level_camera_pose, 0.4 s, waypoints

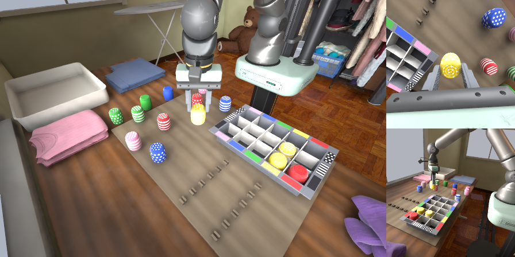R 12 302 412, 0 100 0, -100 0 3, 41. Camera 450, -1 69 73, 100 1 0
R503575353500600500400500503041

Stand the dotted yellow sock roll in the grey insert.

R543575346500600500400500503031
